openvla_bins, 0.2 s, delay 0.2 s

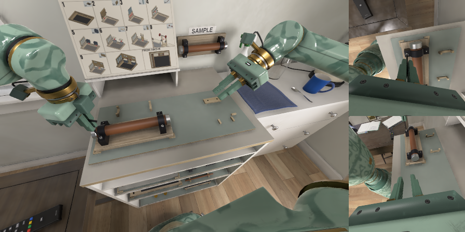R 147 -74 407, -71 61 35, -33 -72 61, 20. L -253 30 379, -1 65 76, 15 -75 64, 4. Base. Head -20 49. Camera 444, 0 -65 -76

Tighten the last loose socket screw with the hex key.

128 128 128 128 128 128 47 128 130 130 128 127 126 0 128 128 128 128 128
